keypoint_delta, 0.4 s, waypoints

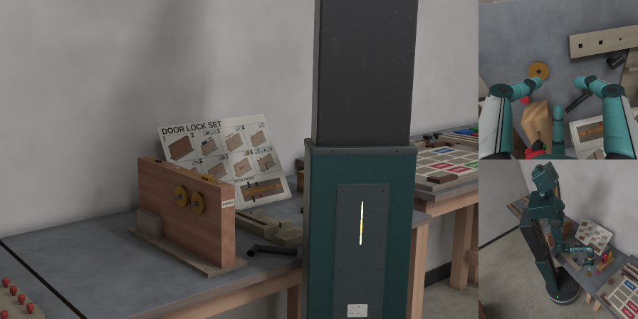R 343 483 1762, -13 99 -6, -99 -13 1, 60, tips 0 -38 153, 33 19 152, -33 19 153. Base. Camera 592, 0 23 97, 100 0 0

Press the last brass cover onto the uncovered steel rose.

R518529506537492507527513525i500500500m500500500 B500500501
